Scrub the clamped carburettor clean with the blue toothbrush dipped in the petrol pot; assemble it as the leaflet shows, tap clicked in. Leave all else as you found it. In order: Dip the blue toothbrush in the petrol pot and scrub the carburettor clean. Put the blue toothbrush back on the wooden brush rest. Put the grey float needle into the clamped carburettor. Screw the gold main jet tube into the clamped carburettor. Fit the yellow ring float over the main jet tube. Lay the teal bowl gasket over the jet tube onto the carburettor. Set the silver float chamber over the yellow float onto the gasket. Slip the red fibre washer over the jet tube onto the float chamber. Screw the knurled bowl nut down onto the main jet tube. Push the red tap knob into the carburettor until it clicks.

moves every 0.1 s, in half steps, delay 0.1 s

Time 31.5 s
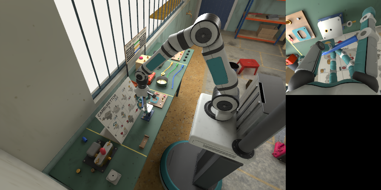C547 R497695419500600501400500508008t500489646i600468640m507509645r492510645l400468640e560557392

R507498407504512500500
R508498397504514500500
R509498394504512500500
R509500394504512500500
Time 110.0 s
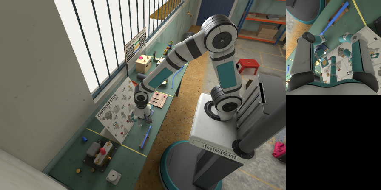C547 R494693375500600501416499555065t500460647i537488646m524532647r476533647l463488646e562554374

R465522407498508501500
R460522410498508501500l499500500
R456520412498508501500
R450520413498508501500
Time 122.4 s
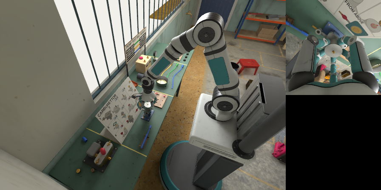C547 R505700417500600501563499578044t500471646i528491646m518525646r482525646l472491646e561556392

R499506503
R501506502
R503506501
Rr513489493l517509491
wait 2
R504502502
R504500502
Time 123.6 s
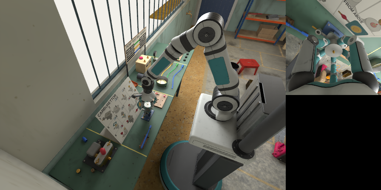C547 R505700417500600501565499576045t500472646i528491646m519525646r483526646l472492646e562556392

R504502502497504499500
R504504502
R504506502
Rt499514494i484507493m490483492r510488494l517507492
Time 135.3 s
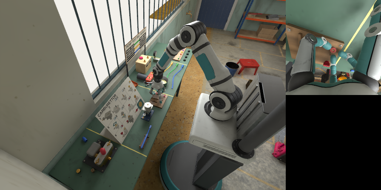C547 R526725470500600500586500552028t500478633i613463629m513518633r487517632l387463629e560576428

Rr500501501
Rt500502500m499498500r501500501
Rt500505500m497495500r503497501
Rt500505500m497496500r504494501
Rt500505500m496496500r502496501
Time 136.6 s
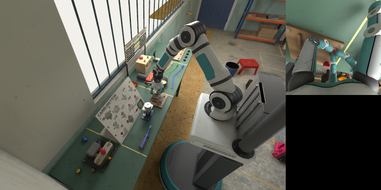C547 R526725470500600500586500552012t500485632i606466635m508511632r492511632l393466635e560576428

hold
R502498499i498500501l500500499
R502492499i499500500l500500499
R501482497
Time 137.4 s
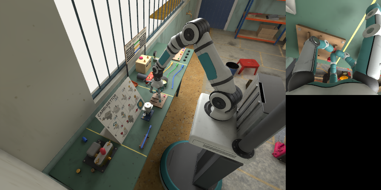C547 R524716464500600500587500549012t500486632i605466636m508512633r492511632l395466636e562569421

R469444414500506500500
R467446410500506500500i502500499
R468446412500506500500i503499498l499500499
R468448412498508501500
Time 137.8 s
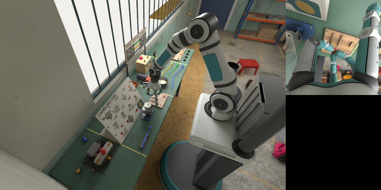C547 R517704445500600501589499545012t500486632i606466636m508512633r492511632l396466637e563560406

R468448412498508501500
R468448412500506500500l501500500
R468456412499506498500
R469470418497508499500
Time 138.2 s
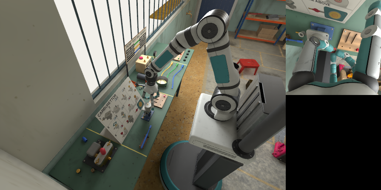C547 R509693425501600501592499540012t500486632i607465634m508512633r492511632l397467637e567554393

R479498445498508501500i499500501
R492520475498506501500
R500520493
Ri500500499r502499499
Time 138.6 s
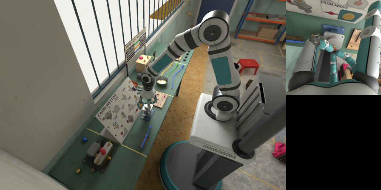C547 R506695417501600501593499536012t500486632i607465635m508512633r492511632l397467637e565554391

hold
hold
hold
hold
hold
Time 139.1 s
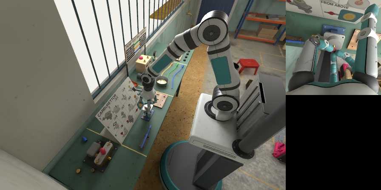C547 R506695417500600500593500536012t500486633i603466638m508512633r492511632l397467637e565554391

R502498503
hold
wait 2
R504506500
R503514498
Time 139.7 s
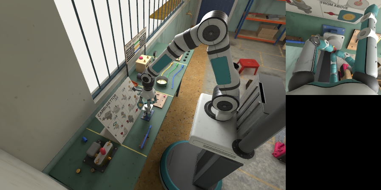C547 R506695418500600500593500536012t500486633i603466638m508512633r492511632l397467637e565554391

R502514499
R503510501
R503510501
R503510501
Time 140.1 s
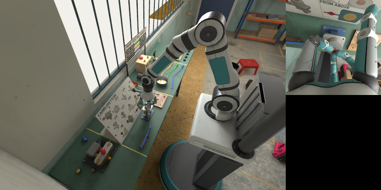C547 R506699417500600500593500536012t500486633i603466638m508512633r492511632l397467637e562555392

hold
R503500501
hold
hold
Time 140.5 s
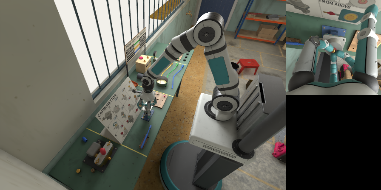C547 R506700417500600500593500536012t500486633i603466638m508512633r493511632l397467637e562556392

Ri504499497m499499500r500498499
Rt500501500i501500499m500499500r500499500
Rt500499500i500500501m500501500r500501500
Ri499500501m501501500r500501500
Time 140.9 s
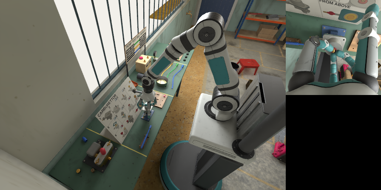C547 R506700417500600500593500536012t500486633i603467638m508511633r492511632l397467637e562556392

Rt500498500r499502500
Rt500496500i505498496m503503500r497504500l496499497
Rt500495500i507498494m503504500r496504501l493498495
Ri507498494
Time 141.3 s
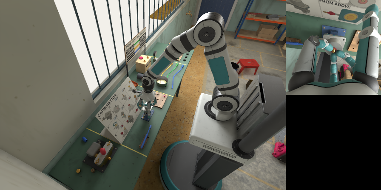C547 R506700417500600500593500536018t500483633i605466636m510513633r491514632l395466636e562556392

Ri506498494m501502500l494498496
Ri504499496l496499497
Ri503499497r500501500l498499498
hold
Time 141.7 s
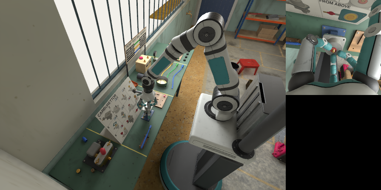C547 R506700417500600500593500536023t500480633i611464630m511516633r488516633l388464630e562556392

hold
R503484501l498499498
R503474501l497499497
R503480501
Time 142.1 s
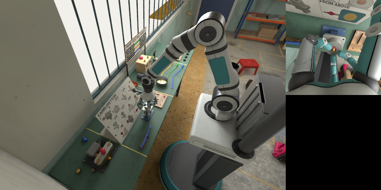C547 R506697417500600500593500536024t500480633i612463629m511516633r489516633l389464631e564555391

hold
hold
hold
hold
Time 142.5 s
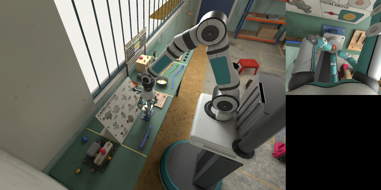C547 R506697417500600500593500536024t500480633i612463629m511516633r489516633l389464630e564554391

Rt500491506i497501503m505507506r495507506l502501501
Rt500473515i488504510m518524516r482524516l510504508
Rt500448516i479507515m532544516r468544516l519506513
Rt500443508i477508514m533545508r467545508l520507512
Rm526535498r474535498l514504506
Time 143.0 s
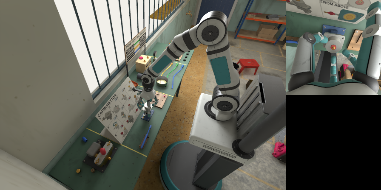C547 R506696417500600500593500536099t500442650i598468640m534546651r466547651l405469643e564554391

Rt500478496i491503504
hold
Rm502503499r498503499
hold
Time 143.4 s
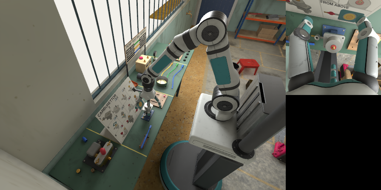C547 R506696417500600500593500536158t500411647i586472646m553572647r447572647l416472647e564554391

R504498502
R505498504 B500502500
R504498507 B500503500
R504498507 B500504500
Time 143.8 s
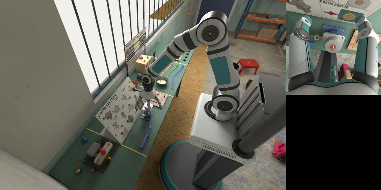C547 R506696418500600500593500536158t500410647i586472646m553573647r447573647l415472646e564554391

R505498509 B500505500
R507498512 B500506500
R508498514 B500507500
R509500515 B500508500
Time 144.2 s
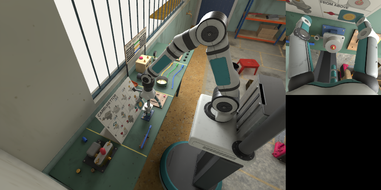C547 R506696418500600500593500536158t500410647i586472646m553573647r447573647l415472646e564554389

R510500517 B500510500
R510498517 B500510500
R511498519 B500511500
R512498523 B500512500
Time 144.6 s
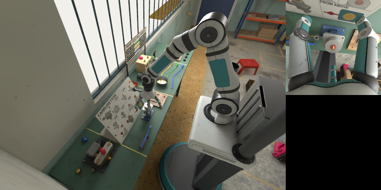C547 R506696417500600500593500536158t500410647i586472646m553573647r447573647l415472646e562555387

R512498523 B500513499
R512498523 B500513499
R514498527 B500514500
R515498526 B500515500
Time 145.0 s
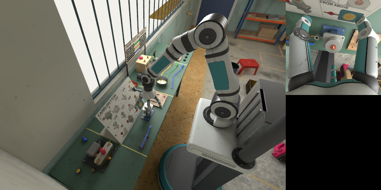C547 R506696418500600500593500535158t500410647i586472646m553573647r447573647l415472646e561555384

R515500526 B500515500
R515500528 B500515500
R516498530 B500516500
R516498530 B500517500
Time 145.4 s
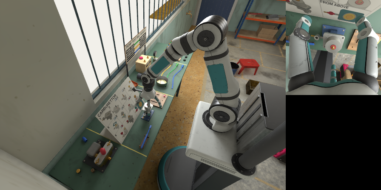C547 R506696418500600500593500535158t500410647i586472646m553573647r447573647l415472646e559555380

R515498528 B500517500
R515498528 B500516499
R516500530 B500516499
R515500533 B500517500
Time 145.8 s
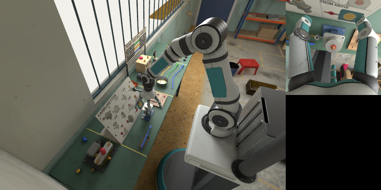C547 R506696418500600500594500535158t500410647i586472646m553573647r447573647l415472646e557556376

R515498533 B500517500
R515498528 B500517500
R515498528 B500517500
R515498528 B500516500
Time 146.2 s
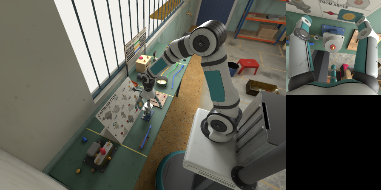C547 R506696418500600500594500535158t500410647i586472646m553573647r447573647l415472646e555556372

R515498528 B500516500
R515500528 B500516500
R514498527 B500515499
R514498527 B500514499
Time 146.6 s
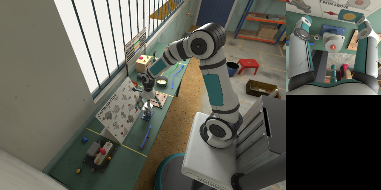C547 R506697418500600500594500535158t500410647i586472646m553573647r447573647l415472646e553557369

R514498524 B500514500
R513498522 B500513500
R511498522 B500512500
R511500522 B500511500
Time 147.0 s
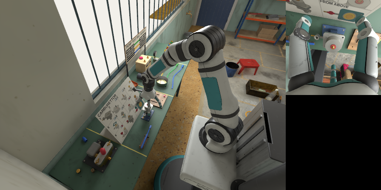C547 R506696418500600500594500535158t500410647i586472646m553573647r447573647l415472646e551558366

R511500519 B500511500
R510498517 B500510500
R509498515 B500509500
R508498514 B500508500
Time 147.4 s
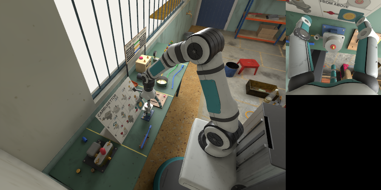C547 R506696418500600500594500535158t500410647i586472646m553573647r447573647l415472646e550559364

R507498512 B500507500
R505498509 B500505500
R505498509 B500504500
R506500506 B500503500
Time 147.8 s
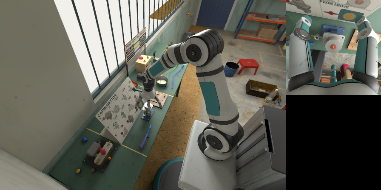C547 R506696417500600500594500535158t500410647i586472646m553573647r447573647l415472646e549559363

R505500504 B500503500
hold
hold
hold
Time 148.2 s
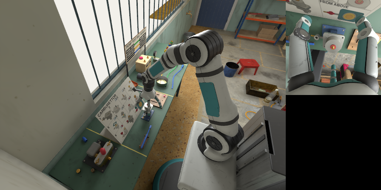C547 R506696417500600500594500535158t500410647i586472646m553573647r447573647l415472646e549559362

hold
R500482496500488500500t500504500i496501500m498497500r502497500l504501500
R496464486500476500500t500507500i493502500m496494500r504494500l507503500
R487462466500468500500t500510500i491503500m494492500r506492500l509503500
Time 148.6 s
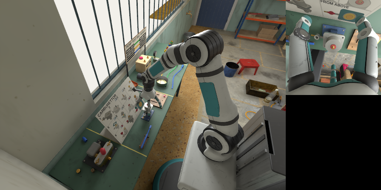C547 R506694417500600500591500541158t500412647i583473647m552571647r448571647l417473647e550558360

R476472444500464500500t500510500i490503500m494492500r506492500l510503500
R466482427500464500500t500509500i490503500m494492500r506492500l510503500
R462490418500464500500t500507500i490503500m494492500r506491500l510503500
R463494415498464501500t500505500i490503500m493491500r507491500l511504500
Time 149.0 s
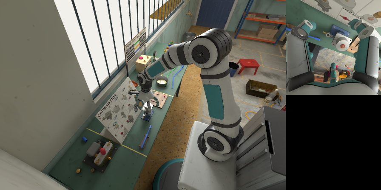C547 R500689404500600501577499564135t500425647i571477647m544561647r456561647l429477647e550554351

R464496417498464501500t500505500i489504500m493491500r507491500l511504500
R463496419498464501500t500506500i489504500m494491500r507491500l511504500
R463496419498464501500t500507500i489504500m494491500r507491500l511504500
R463498419498464501500t500508500i489503500m493491500r507491500l511504500
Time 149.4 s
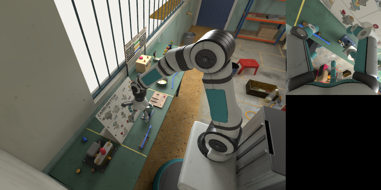C547 R491688386500600501557499582112t500432647i558481647m537550647r464550647l442481647e549552344

R461498421498464501500t500509500i489503500m493491500r507491500l511504500
R459496424500464500500t500509500i489503500m493491500r507490500l511503500
R457496428500464500500t500509500i489504500m493491500r507490500l511503500
R452496433498464501500t500509500i488504500m493490500r507490500l512503500
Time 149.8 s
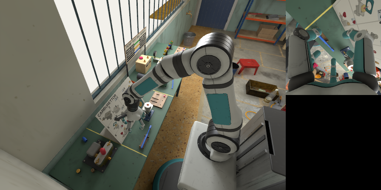C547 R482688368501600501532499595087t500442647i546485647m529539647r472539647l455486647e546552338

R447496436498464501500t500510500i488504500m493490500r507490500l512504500
R442498442498462501500t500511500i488504500m493490500r507490500l512504500
R437498447498462501500t500511500i489504500m493490500r507490500l511504500
R433496451498464501500t500511500m493491500r504495500l505502500
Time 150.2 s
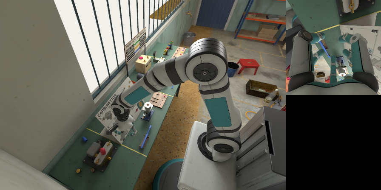C547 R469688355500600501503499600060t500455647i532490647m521528647r480528647l469490647e539555334

R429496456498464501500t500511499i494502499m496495499r504495499l506502499
R427496460498464501500t500511499i496501499m497496499r503496499
R423498462498464501500t500511500i497501500l503501500
R422498463498464501500t500501500i496501499m497496499r502496499l504501499
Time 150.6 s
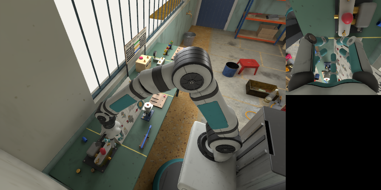C547 R453687345500600500476500597040t500469646i525492646m515521647r485522646l475492646e529561331

R422496463500464500500t500500499i495502498m497496498r503496498l505502498
R422496463501464502500t500502500i500500501m500500501r500500501l501500500
R422496463499464503500t500503500i499500500m500499500r500499500l501500500
R423496462498462501500t500503500i499500500m499499500r501499500l501500500
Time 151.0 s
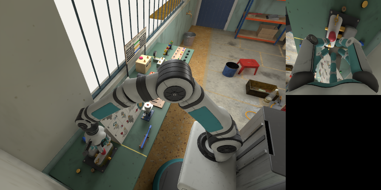C547 R435687336500600501450500587034t500472646i522493646m513519646r486519646l478493646e518569328

R423496462498462501500t500501500i501500500m501501500r499501500l498500501
R421498461498464501500i501500500m500501500r500501500l499500500
R423498465500464500500t500502501i502499501m502502501r499502501l498499501
R431502467501464502500t500502500
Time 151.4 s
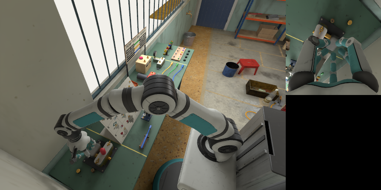C547 R417687327501600500428501569033t500473646i523493646m514519646r486519646l477493646e507582325

R440506471499464503500t500501500
R451518476498464501500m500501500
R460532480498464501500
R467548485499464503500
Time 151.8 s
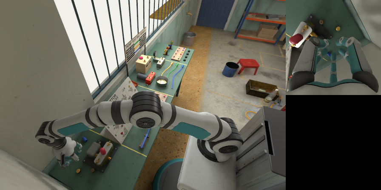C547 R404690321501600500411501546034t500475647i523492647m515520647r486520647l477492647e499596322

R477560488501464502500
R487574494501464502500
R493580497498466501500
R499566498498472501500
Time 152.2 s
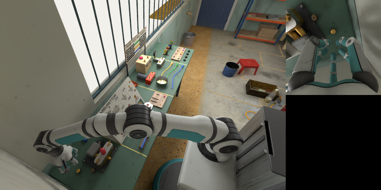C547 R398705319501600500402501520034t500475647i523492647m514520647r486520647l477492647e494609321

R503546501501480502500
R503522501501490502500
R503506501
hold
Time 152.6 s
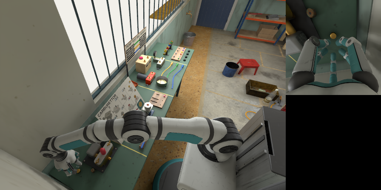C547 R398714319500600500400500508034t500475647i523492647m514520647r486520647l477492647e493613321

hold
hold
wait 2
R505494501
hold
